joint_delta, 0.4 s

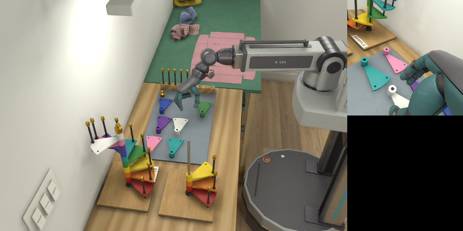R joints -16 91 14 24 -59 -11, 587 254 973, -15 27 -95, 89 45 -1, 48, tips 15 16 122, 24 79 123, 7 79 123, -9 31 79, -18 32 70. Torso joints 648. Base. Camera 290 1380 1966, 23 -71 -67, -96 -27 -4

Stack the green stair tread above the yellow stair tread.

R644432509679400263500t500499500i500500500m500501500r500500499l500500500 B500500500
